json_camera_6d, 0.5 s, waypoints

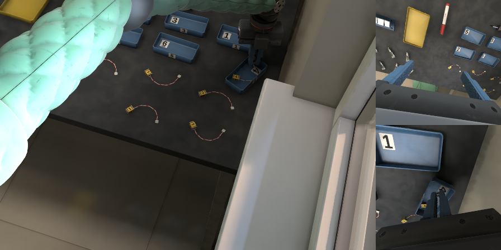R 182 -180 1484, -7 64 76, 100 3 6, 7. L -329 -436 1312, -7 53 85, 97 23 -6, 110. Camera 1192, 7 -53 -85
{"right": {"position": [0.182, -0.180, 1.484], "rotation": [-0.014, -0.766, 0.643, 0.998, 0.032, 0.059], "gripper": 0.007}, "left": {"position": [-0.329, -0.436, 1.312], "rotation": [0.225, -0.818, 0.529, 0.972, 0.226, -0.064], "gripper": 0.110}}

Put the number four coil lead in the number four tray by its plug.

{"right": {"position": [0.182, -0.167, 1.504], "rotation": [-0.029, -0.766, 0.642, 0.998, 0.019, 0.068], "gripper": 0.000}, "left": {"position": [-0.327, -0.436, 1.313], "rotation": [0.224, -0.818, 0.529, 0.972, 0.226, -0.062], "gripper": 0.110}}
